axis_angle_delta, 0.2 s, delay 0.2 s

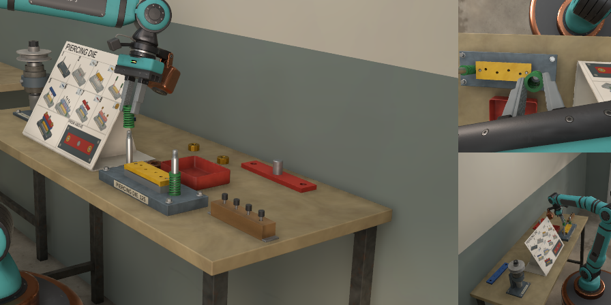R 323 -249 182, -34 -4 -94, -12 99 0, 25. Base. Camera -795 -1626 590, 70 66 -28, 69 -72 3

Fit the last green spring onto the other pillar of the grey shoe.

position: 0.0 0.0 -2.1; gripper: 0.0
base: 0.0 0.0 0.0
